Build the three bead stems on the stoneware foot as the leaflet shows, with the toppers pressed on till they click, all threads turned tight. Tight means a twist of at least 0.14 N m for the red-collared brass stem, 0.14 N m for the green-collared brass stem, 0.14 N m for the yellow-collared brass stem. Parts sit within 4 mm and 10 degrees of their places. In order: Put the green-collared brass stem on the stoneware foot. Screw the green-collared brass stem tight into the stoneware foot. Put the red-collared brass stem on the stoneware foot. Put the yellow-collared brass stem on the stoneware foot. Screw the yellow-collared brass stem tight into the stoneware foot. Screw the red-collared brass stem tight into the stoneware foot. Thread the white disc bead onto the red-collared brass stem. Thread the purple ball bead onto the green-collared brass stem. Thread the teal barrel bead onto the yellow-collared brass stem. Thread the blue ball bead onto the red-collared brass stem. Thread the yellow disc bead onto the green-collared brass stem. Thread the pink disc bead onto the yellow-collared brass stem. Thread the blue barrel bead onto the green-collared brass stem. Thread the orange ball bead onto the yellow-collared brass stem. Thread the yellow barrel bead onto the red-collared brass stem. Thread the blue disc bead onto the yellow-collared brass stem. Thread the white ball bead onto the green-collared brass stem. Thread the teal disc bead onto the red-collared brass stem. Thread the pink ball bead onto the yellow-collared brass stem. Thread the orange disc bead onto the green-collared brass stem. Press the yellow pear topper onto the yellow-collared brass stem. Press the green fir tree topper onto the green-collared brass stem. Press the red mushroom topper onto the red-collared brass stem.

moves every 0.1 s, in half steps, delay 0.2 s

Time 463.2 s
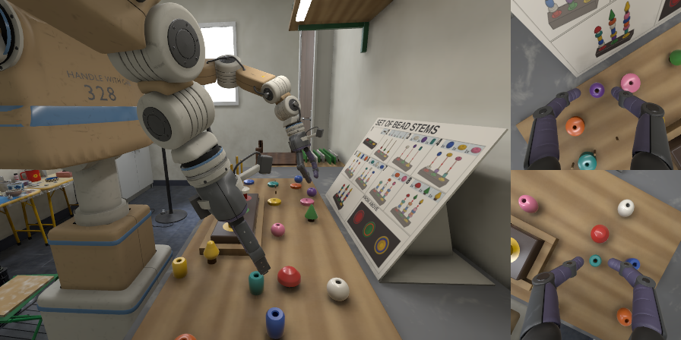C514 R501557331537592515537500407037t500473646i500526647e449464280 L547557437533592479445500416047t500532646i500469647e477469476

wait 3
L497500501
L496518500
L496538500
L496546503
L497544501t500496500i500505500
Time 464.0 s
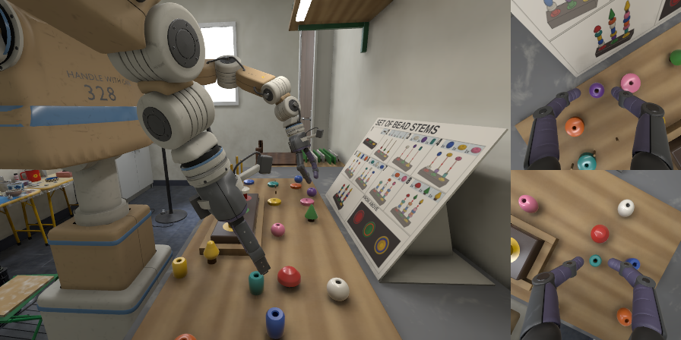C514 R500557331537592515537500407037t500473646i500526647e449464280 L547558437533592479445500416047t500532646i500469647e477470475

L496530503
L496518503t500496500i500505500
L496508503t500496500i500505500
L496504500t500496500i500505500
Lt500496500i500505500
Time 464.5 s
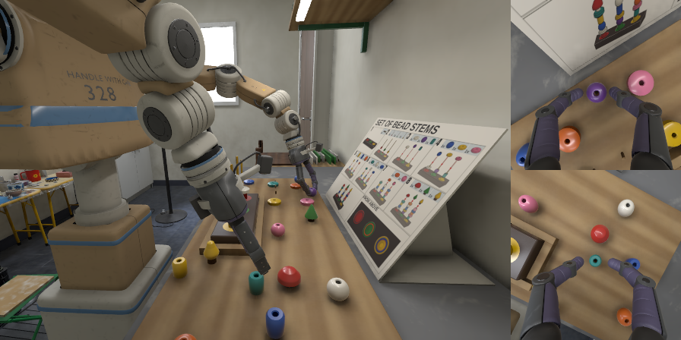C514 R501557331536592515537500407037t500473646i500526647e449464280 L547568437533592479445500416039t500528646i500473647e477478472

Lt500496500i500505500
Lt500499500i500503499
L496494503t500496499i500508498
L495478502t500492497i500513495
L490456497t500490497i500515495
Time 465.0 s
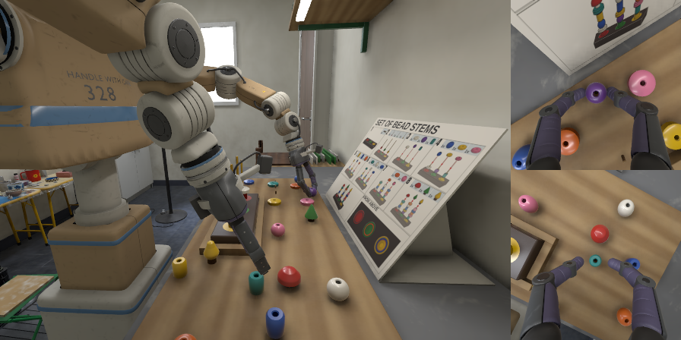C514 R501557331537592515537500407037t500473646i500526647e449464280 L547569437533592479445500416030t500524646i500477647e477478472

L477428488t500489497i500515495
L462406478
L444396464
L429400451t500490497
L418408441
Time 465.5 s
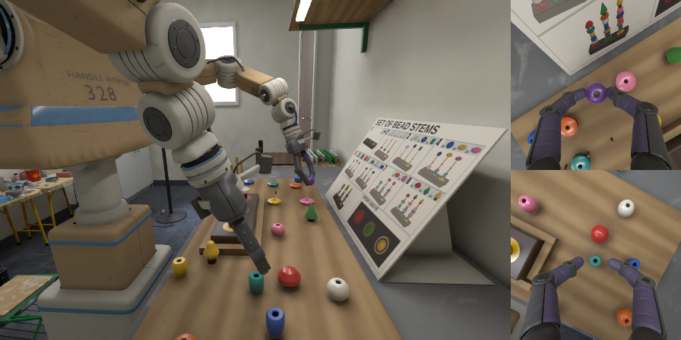C514 R501557331536592515537500407037t500473646i500526647e449464280 L543556434533592479445500416028t500523646i500479646e477467478

L412418436
L405428432
L403438431
L400444427
L398450424
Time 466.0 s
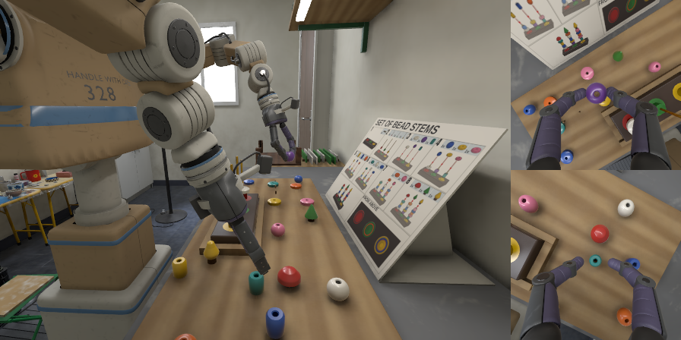C514 R500557331536592515537500407037t500473646i500526647e449464280 L523534419534592479445500416028t500523646i500479646e474450479

L406462430
L415472437
L429484449
L442492460
L456496472
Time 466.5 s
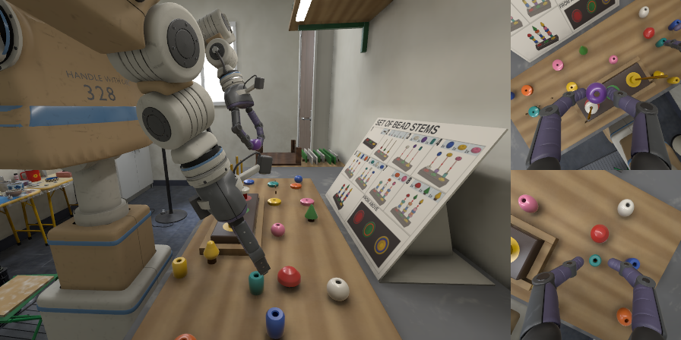C514 R500557331537592515537500407037t500473646i500526647e449464281 L499523400533592479445500416028t500523646i500479646e471440466

L471498482
L484498492
L494498499
hold
hold
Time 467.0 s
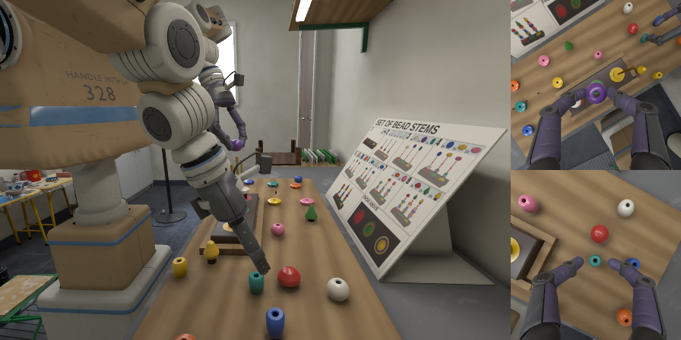C514 R500557331536592515537500407037t500473646i500526647e449464281 L489522393533592479445500416028t500523646i500479646e469439458

hold
L498498504
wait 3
L501504503
R498500504 L503512504
R496516503499500502500 L501518503
R496534503 L498522504e505512496
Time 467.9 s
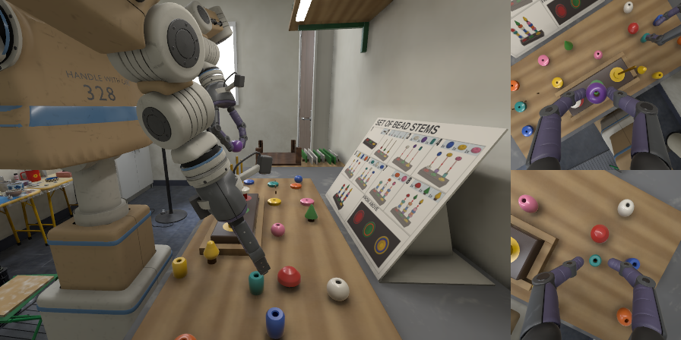C514 R500557331537592515537500407037t500473646i500526647e449464281 L489523393533592479445500416028t500523646i500479646e469439458

R497542501 L496532503e506518492
R497542501t500506500i500495500 L496546503e511530492
R497530501 L497566501e515546488
R496518503t500506500i500495500 L499580502
R498508504t500506500i500495500 L498582504
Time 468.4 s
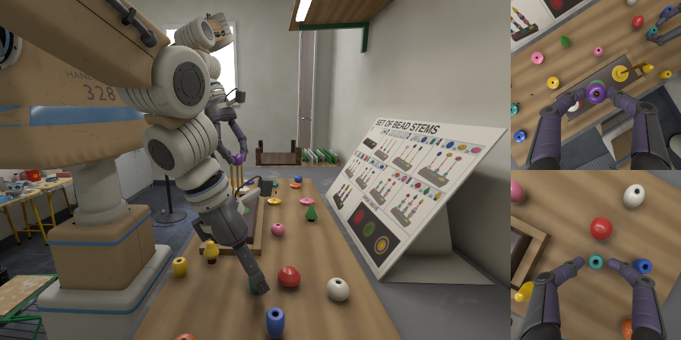C514 R500567331535592515537500407032t500476646i500525647e451470282 L490533393533592479445500416028t500523646i500479646e471444457

R497504501t500506500i500495500 L498578504
Rt500506500i500495500 L499562502
R497498501t500503499i500496499 L499544502t500492497i500510497
Rt500506497i500490496 L499526502t500497499i500504499
R499496502t500510495i500485494 L499516502t500501500i500499500
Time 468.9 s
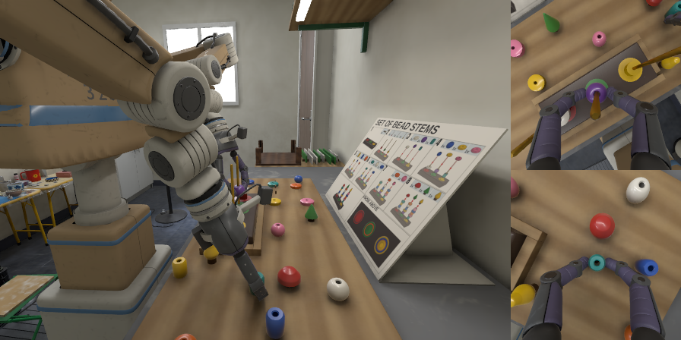C514 R500569331536592515537500407021t500483647i500520647e451472282 L490552393532592479445500416028t500523646i500479646e474458453

R498480504i500485494 L496508503t500503500i500497500
R497460505t500511496i500485495 L496500503t500505500i500495500
R494434511 L496474503t500507500i500492500
R493414521 L498444504t500504500i500494500
R488398536e505434516 L497412501
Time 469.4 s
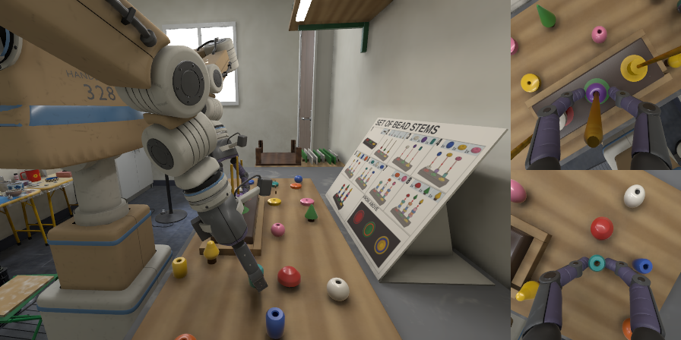C514 R500564331536592515537500407019t500483646i500519646e451470282 L490556393533592479445500416036t500528646i500475646e475461453

R485390551 L496388503
R480396564 L498380504
R476402576 L500382504t500501500i500499500
R472418583 L509414518
R471426589 L520444535500498500500
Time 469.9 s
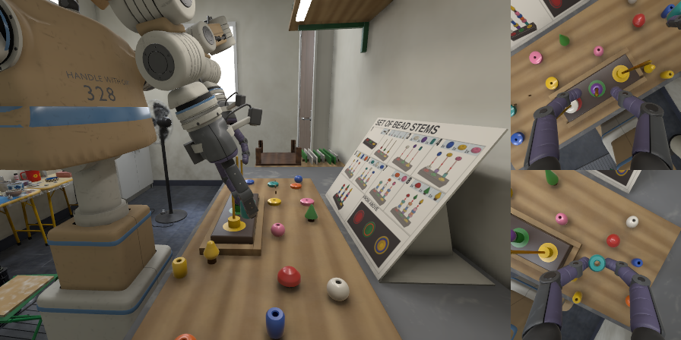C514 R496538343536592515537500407019t500483646i500519647e452453286 L490530393533592478445500416044t500531646i500470646e472446457

R474442588 L538478565500492500500
R475456582e516456574 L553506589500486500500e508506572
R478472568 L561524600500478500500
R480482555 L562532601500470500500
R485490542 L563538603500466500500
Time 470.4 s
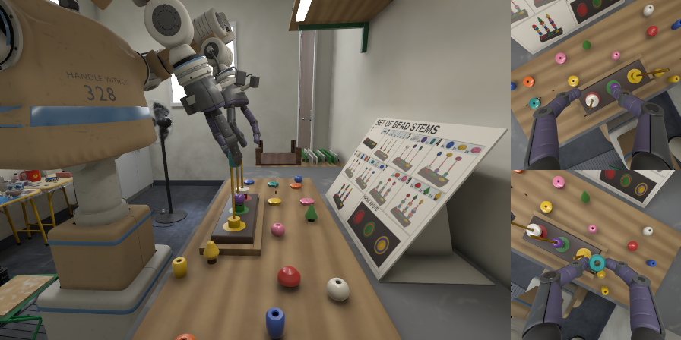C514 R490523364536592514537500407019t500483646i500519647e457439304 L499522408534592481451500413046t500532646i500470646e470439470

R490494528 L563542603501462498500
L562544601501462498500
R496496503 L562544598501462498500
L562544596501460498500
L562546596500460500500
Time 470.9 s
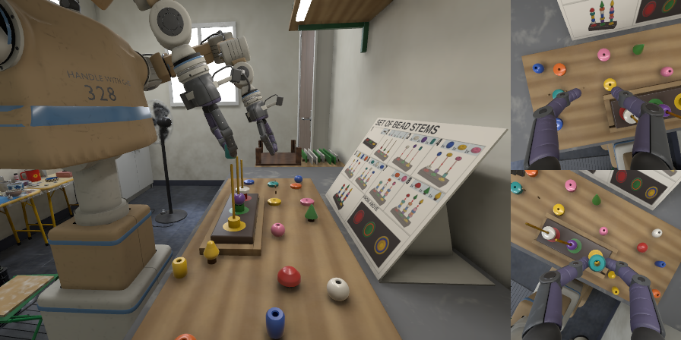C514 R488522372536592514537500407019t500483646i500519647e458436313 L517534435538592492481500402046t500532646i500469646e472447486

L561548595500462500500
L559550594501462498500
L553546584501468498500
L547542574501476498500
L538536561501484498500
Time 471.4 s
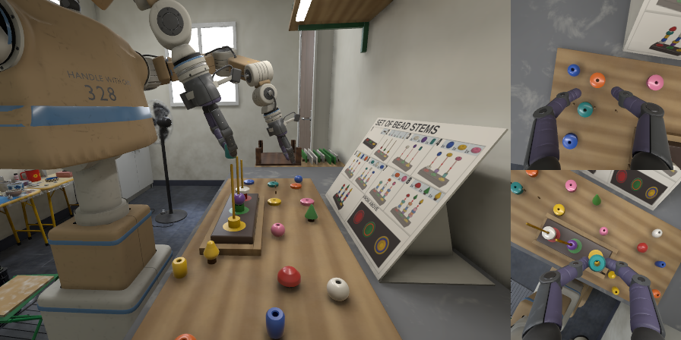C514 R488522372536592514537500407019t500483646i500519647e458436313 L533547461538592506516500401046t500532646i500469646e473458493

L529528544501490498500
L520520531499492497500
L512514520
L504506509501498498500
hold
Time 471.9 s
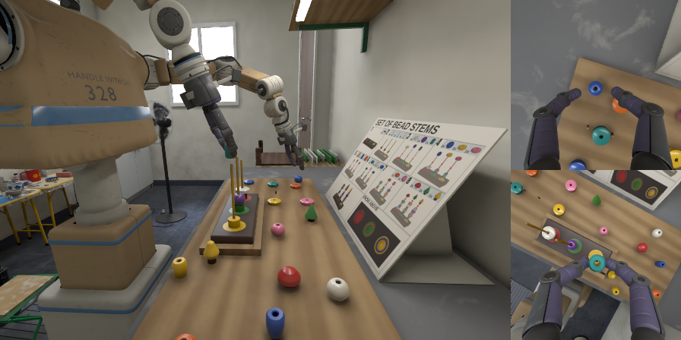C514 R488522372536592514537500407019t500483646i500519647e458436313 L542556475537592510529499404046t500532646i500469646e474466493

hold
hold
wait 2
L497496496
R496496498 L497496494
hold
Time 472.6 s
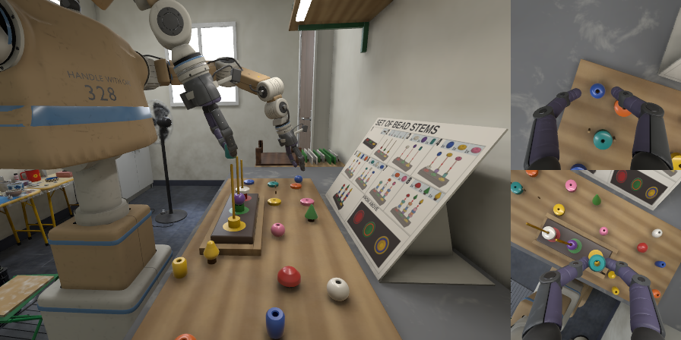C514 R488522372536592514537500407019t500483646i500519647e458436313 L542557475537592511529500404046t500532646i500469646e474467492

L496496498
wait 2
R498504499
R498512499
R498518499501500498500 L496512498
R498520499 L497534496
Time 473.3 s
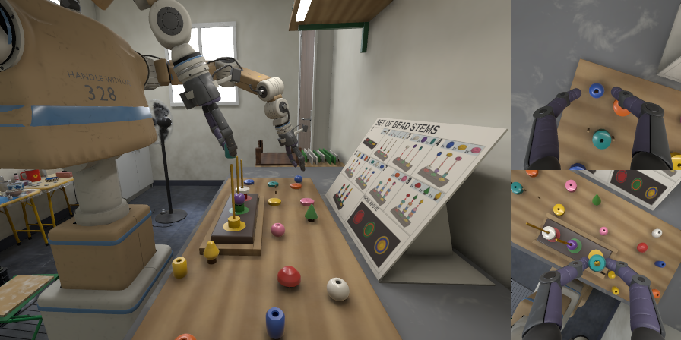C514 R488522372536592514537500407019t500483646i500519647e458436313 L542557475537592511529500404046t500532646i500469646e474467492

R497530501 L497546496
R498542499 L498544499t500497500i500503500
R496562498t500510497i500484494 L497532501t500495500i500505500
R496580498 L498522499
R496584498 L498510499t500495500i500505500
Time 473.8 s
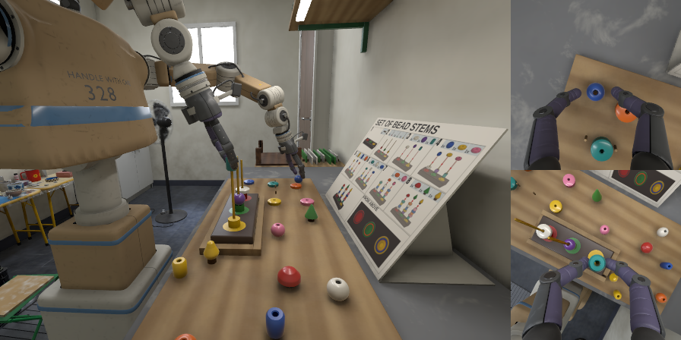C514 R488530372536592515537500407019t500483646i500519647e461441314 L543565475537592511529500404045t500531646i500470646e475473490

R496580498 L496504498t500496500i500505500
R496564498e513548509 Lt500496500i500505500
R498546499t500509496i500486495 Lt500496500i500505500
R498528499t500504499i500494499 Lt500499500i500502500
R496516498t500499500i500501500 Lt500495499i500507498
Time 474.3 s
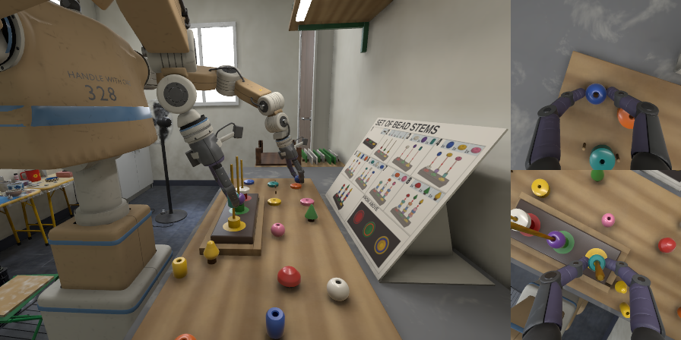C514 R488550372536592515537500407019t500483646i500519646e467456317 L543569474537592511529500404031t500524646i500477647e475475489

R496510498t500497500i500503500 L495484497t500492497i500513495
Rt500495500i500504500 L493466496t500490497i500514495
R498480499t500491499i500507499 L483440484500504500500t500489496i500515495
R497452501t500493500i500504500 L471424469500508500500t500490497
R496420500t500497500i500502500 L457416453500516500500
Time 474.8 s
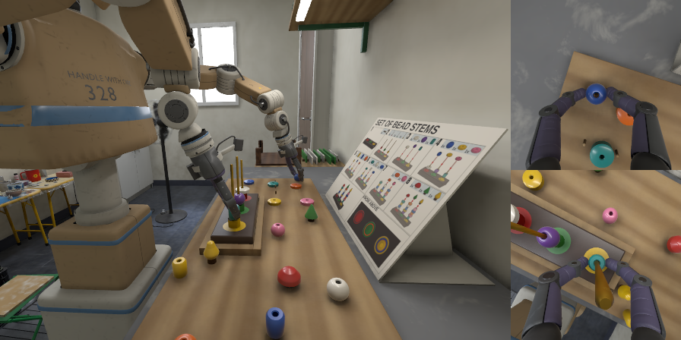C514 R488556372536592515537500407025t500480647i500522647e468460317 L542566474538592511529500404028t500523646i500478646e475473490

R496394498 L444414439500524500500
R498382499 L434422427500530500500
R498384499t500499500i500501500 L430432423501534503500
R501402489 L427440416501536503500
R505432473 L425446415499538502500
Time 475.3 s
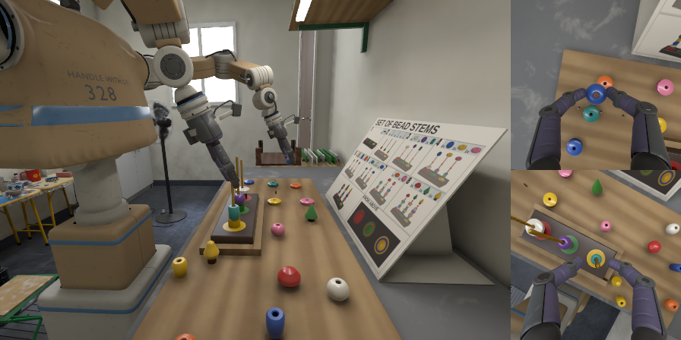C514 R488532372537592515537500407035t500474646i500526647e461441314 L529545459540592503509500400028t500523646i500478646e472456496

R514474447499502502500e478490452 L424452413499538502500
R523510422498504499500 L422456412501538503500
R529538402500506500500 L423464410502536501500
R530550396500508500500 L426470414500534500500e503472456
R530558391500510500500 L429476420499530502500e502474454
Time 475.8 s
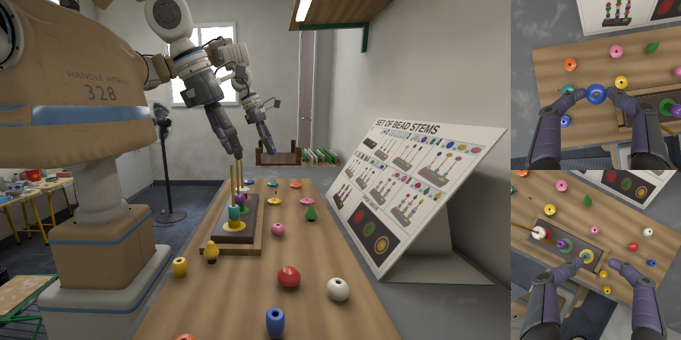C514 R491522362537592514536500407037t500473646i500527647e456438303 L512533440539592492479500402028t500523646i500478646e471449492

R528564395498512499500 L437482431499524502500
R528566399498512499500 L448490444499516502500
R528566404499510497500 L457494453499510502500
R526564412499510497500 L466498466500508500500
R522558424499508497500 L476500476500506500500
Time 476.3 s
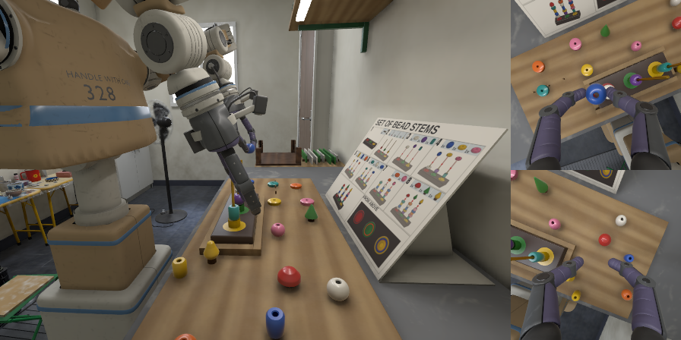C514 R500538335537592511528500404037t500473646i500527647e449452284 L496528420536592483457500410028t500523646i500478646e471443481

R517548441500506500500e487530482 L488498489
R513540455500504500500e492524489 L494498499
R510530467e495520493
R505522478e499516497
R501512489498502499500e504510502
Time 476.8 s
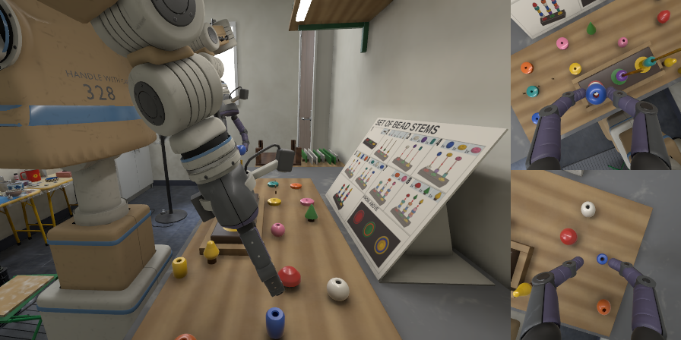C514 R506553315538592509522500402037t500473646i500527647e444463276 L491528413535592482453500412028t500523646i500478646e472442475

Re504502505
hold
hold
hold
hold
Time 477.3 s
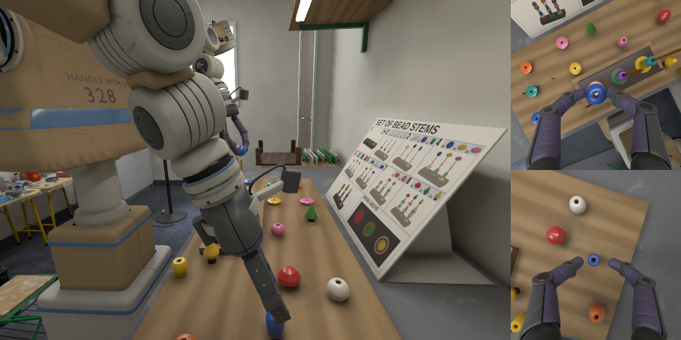C514 R506557312538592508521499402037t500473646i500527647e444464275 L491529414535592482453500412028t500523646i500478646e471443475

R498496504
R499496506 L497500505
hold
hold
hold
L501506503
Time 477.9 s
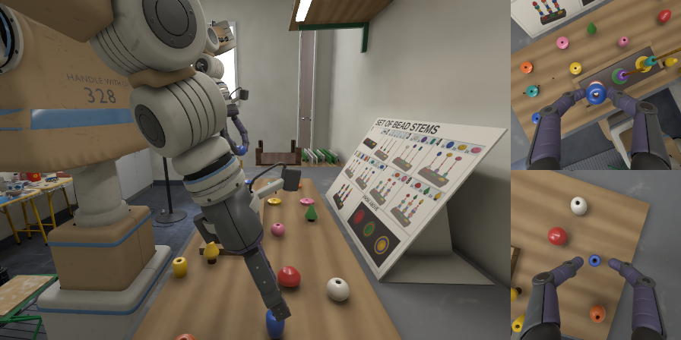C514 R507557312538592507521499402037t500473646i500527647e444464276 L491529414535592481453500412028t500523646i500478646e472443475

L502514505
R498496504 L502520505
L500522504
L497532501
L496544503
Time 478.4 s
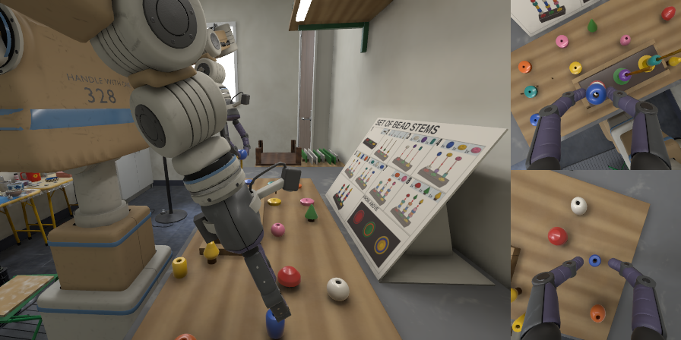C514 R507557313538592507521499402037t500473646i500527647e444464276 L491532414535592482453500412028t500523646i500478646e472445476

L498558504
L499566502
L496558503
L496544503t500492497i500510497
L497526501t500497499i500504499
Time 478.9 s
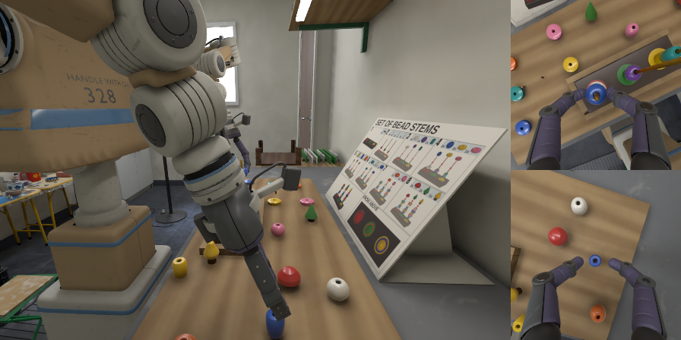C514 R507557313538592507521499402037t500473646i500527647e444464276 L491546414534592482453500412028t500523646i500479646e476455474

L499516502t500501500i500499500
L499508502t500503500i500497500
Lt500505500i500495500
L496476503t500507500i500493500
L498450504t500504500
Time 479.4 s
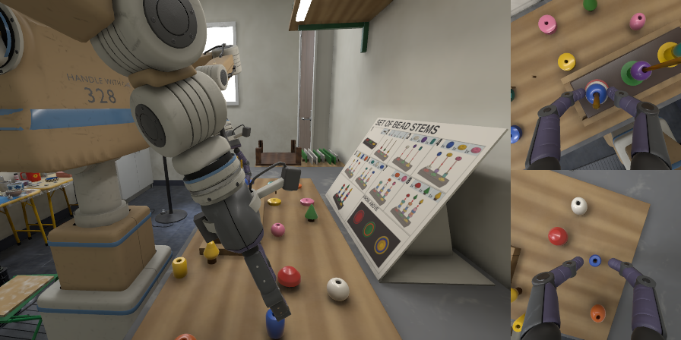C514 R507557313538592507521499402037t500473646i500527647e444464276 L491553414535592482453500412033t500525646i500476646e477461473

L504426505500496500500i500497500
L512420507500492500500
L530436511500490500500
L548466516500486500500t500505500i500495500e493480512
L561510521500484500500e503510508
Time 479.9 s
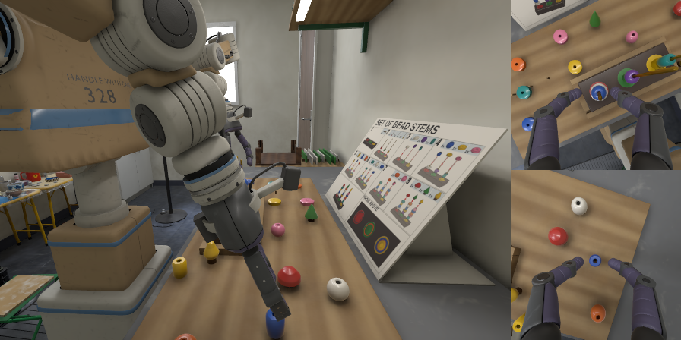C514 R507557313538592508521499402037t500473646i500527647e444464276 L493538415535592482456500410043t500530646i500470646e475452475

L566542521500482500500
L560564523500480500500
L547566518501482498500
L536562514499486497500i500499500
L525552509499490497500
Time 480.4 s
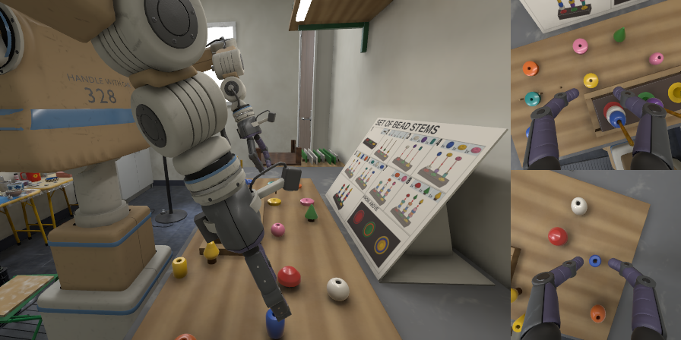C514 R507557313538592507521499402037t500473646i500527647e444464276 L509545420537592489471500404053t500535646i500466646e475455476

L514538507
L506524505500498500500
L501512503
hold
hold
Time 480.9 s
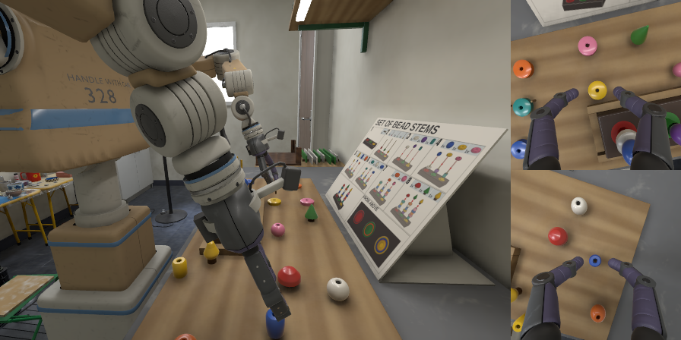C514 R507557313538592507521499402037t500473646i500527647e444464276 L515556422538592491477500403053t500535646i500465646e477464474

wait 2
L496500503498498499500
L497520501
L496542500
L496552500
L497548501501500498500t500495500i500505500
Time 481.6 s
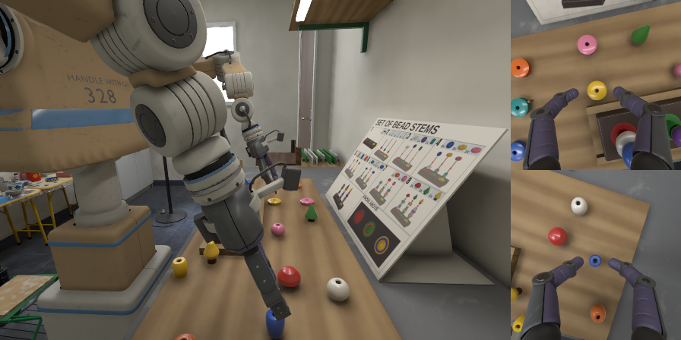C514 R507557313538592507521499402037t500473646i500527647e444464276 L515559422538592491478499403053t500535646i500465646e477466474

L498534504
L496520503t500495500
L499508502t500495500i500505500
L497504501t500495500i500505500
Lt500495500i500505500
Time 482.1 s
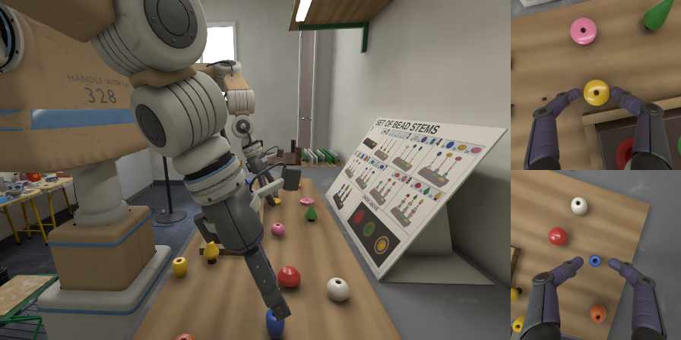C514 R507557313538592507521499402037t500473646i500527647e444464276 L514569422539592491478500403045t500531646i500469646e478474472

Lt500495500i500500501
L498500504t500498499i500504499
L498498504t500494498i500510497
L498480504500502500500t500491497i500516495
L496456500500504500500t500492498i500513497
L488424493500510500500t500495499i500508499
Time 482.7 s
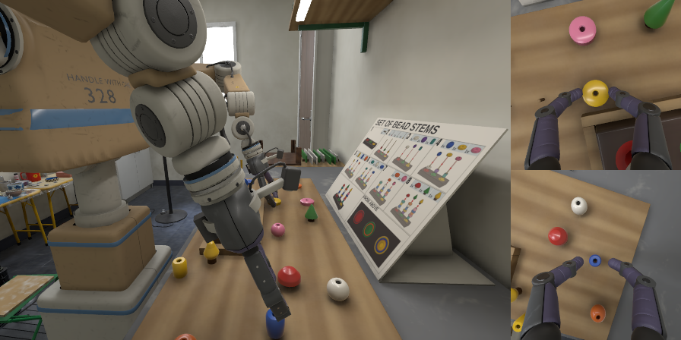C514 R507557313538592507521499402037t500473646i500527647e444464276 L514570421539592491477500403037t500527646i500473646e478474472

L481398485500518500500t500496499i500506499
L471384473500526500500t500495499
L461382459499534502500t500494499i500509498
L450390449501536503500t500493498i500510497
L443400441502538501500t500492498i500512497e482430479
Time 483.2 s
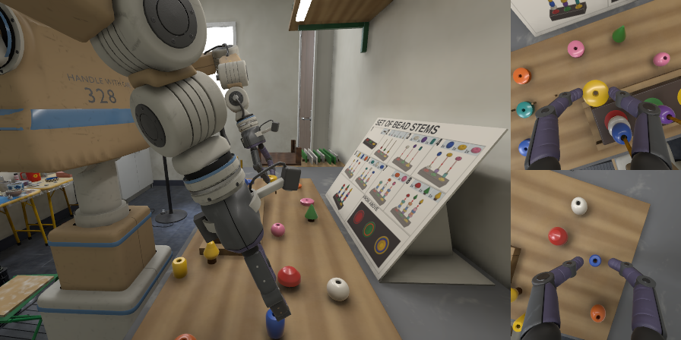C514 R507557313538592508521499402037t500473646i500527647e444464276 L510547417537592485462500407037t500527646i500473646e477460475

L440418437500536500500t500491498i500513497e482442470
L440436437500530500500t500490497i500515496
L446454444500522500500
L454470453499514502500t500492498i500512497
L464484465499510502500t500495499i500508498
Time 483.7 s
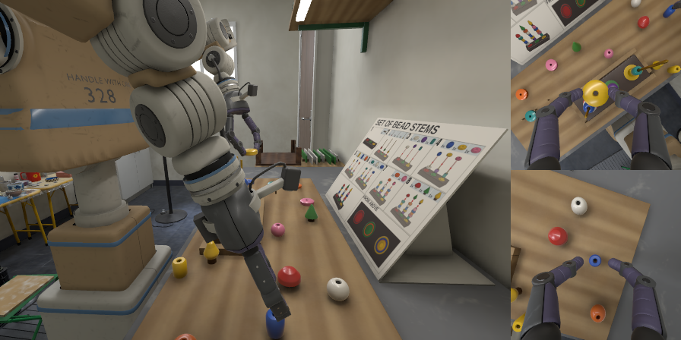C514 R507557313538592508521499402037t500473646i500527647e444464276 L496526400531592475436501423036t500526646i500473646e472444469

L475492478t500497499i500506499
L487496491t500496499
L494496499
hold
L498498504500502500500
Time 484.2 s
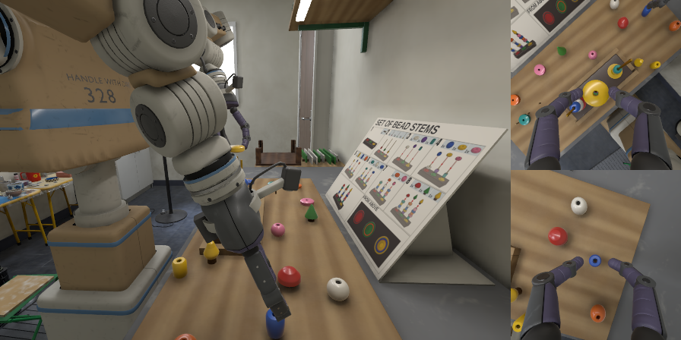C514 R507557313538592507521499402037t500473646i500527647e444464276 L489523393529592473432500427037t500527646i500473647e470441463

hold
hold
L500504500
L501512498
L500518500
L499522502
